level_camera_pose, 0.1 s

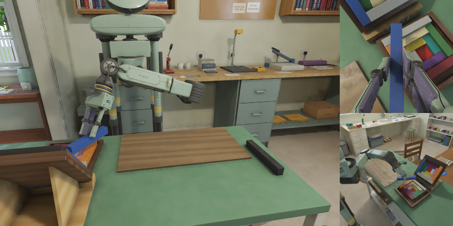R -293 332 655, -25 82 -52, -90 1 44, 24. Camera 450, 0 37 93, 100 1 0
R427583414475582448410501544024

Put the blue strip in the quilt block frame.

R412583412484582445404500528018
